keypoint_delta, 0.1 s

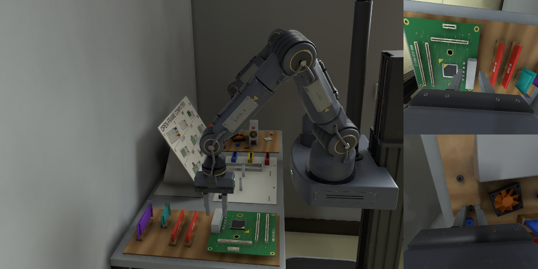R 143 664 1811, -1 100 0, -17 0 -99, 20. L 12 604 968, 1 100 0, -98 1 18, 38. Base. Camera 679, -2 35 94, 100 5 0

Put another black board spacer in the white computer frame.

R499500500499500482505500517 L500500500
